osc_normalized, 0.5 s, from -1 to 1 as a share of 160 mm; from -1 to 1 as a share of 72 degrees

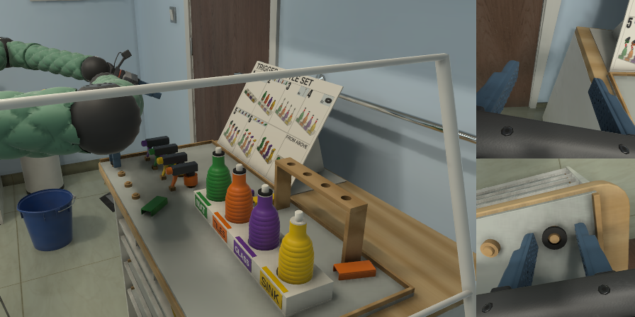R 537 210 26, 0 0 -100, -35 94 0, 42. L 649 503 152, 91 11 -41, 12 -99 0, 78. Base. Camera 751 -969 498, 11 92 -38, 99 -12 0

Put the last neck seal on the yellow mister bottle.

[0.004, -0.003, 0.003, -0.002, 0.001, 0.000, 1.00, 0.000, 0.000, 0.000, 0.000, 0.000, 0.000, -0.42, 0.000, 0.000, 0.000]
